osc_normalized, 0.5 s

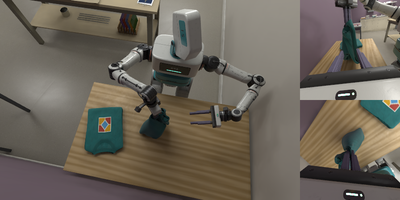R 489 -64 342, 8 14 -99, -74 -66 -16, 5. L 441 167 293, 20 -95 -26, -98 -20 0, 51. Base. Camera 825 -18 1384, -38 -8 -92, -21 98 0

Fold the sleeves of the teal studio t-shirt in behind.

[0.000, 0.000, 0.000, 0.000, 0.000, 0.000, 0.96, 0.046, -0.055, 0.035, 0.000, 0.000, -0.040, 0.20, 0.000, 0.000, 0.000]
